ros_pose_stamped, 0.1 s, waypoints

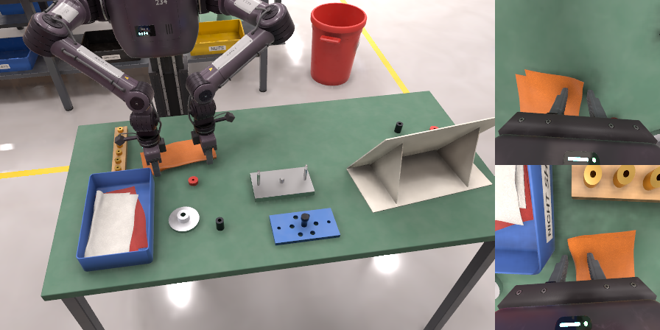R 460 -49 880, -1 0 -100, -99 -15 1, 36. L 431 127 880, 0 0 -100, 99 16 0, 37. Base. Camera 1455 132 1872, -69 9 -72, 14 99 -1
right_pose: {position: {x: 0.4602, y: -0.0488, z: 0.8795}, orientation: {x: 0.759, y: -0.651, z: -0.002, w: 0.002}}
right_gripper: {position: 0.0364}
left_pose: {position: {x: 0.4308, y: 0.1270, z: 0.8797}, orientation: {x: -0.649, y: -0.761, z: 0.000, w: 0.002}}
left_gripper: {position: 0.0366}
base: {forward: 0.0000, left: 0.0000, turn_left: 0.000}

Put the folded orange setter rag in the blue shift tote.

right_pose: {position: {x: 0.4608, y: -0.0477, z: 0.8769}, orientation: {x: 0.757, y: -0.653, z: -0.002, w: 0.001}}
left_pose: {position: {x: 0.4314, y: 0.1263, z: 0.8762}, orientation: {x: -0.651, y: -0.759, z: 0.000, w: 0.000}}
